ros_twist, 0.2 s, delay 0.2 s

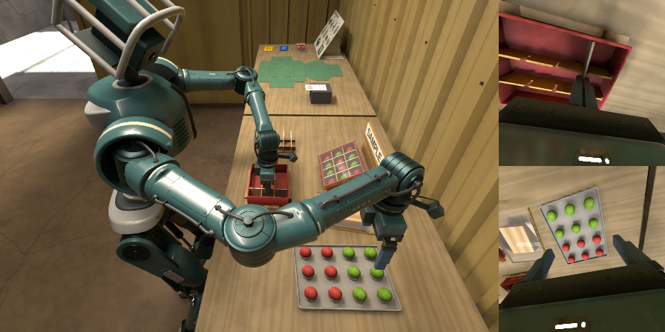R 551 -398 187, -1 0 -100, -26 -97 0, 110. L 382 -28 41, 0 0 -100, -25 -97 0, 2. Base. Camera 224 -758 746, 10 78 -62, 99 -16 -4

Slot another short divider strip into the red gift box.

right_twist: {linear: {x: 0.000, y: 0.000, z: 0.000}, angular: {x: 0.00, y: 0.00, z: 0.00}}
right_gripper: {position: 0.110}
left_twist: {linear: {x: 0.000, y: 0.000, z: 0.000}, angular: {x: 0.00, y: 0.00, z: 0.00}}
left_gripper: {position: 0.020}
cmd_vel: {linear: {x: 0.000, y: 0.000}, angular: {z: 0.00}}
